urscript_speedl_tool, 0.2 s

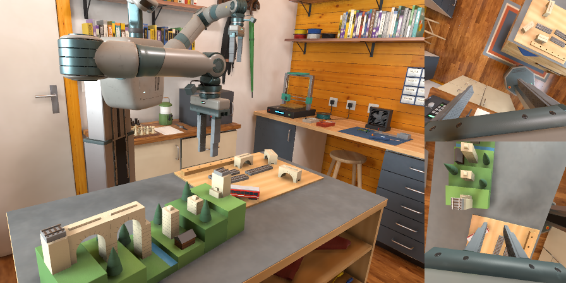R -3 295 875, 0 100 0, -67 0 74, 47. L 123 36 1612, 0 100 0, -35 0 -94, 128. Base. Camera 470, 1 29 96, 100 -4 0

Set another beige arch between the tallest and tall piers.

speedl(in_tool([-0.218, 0.082, 0.023, -0.02, 0.01, 0.04]), a=5) # right
rq_move(162) # right
speedl(in_tool([0.000, 0.000, 0.000, 0.00, 0.00, 0.00]), a=5) # left
rq_move(0) # left
set_base([0.000, 0.000, 0.00])
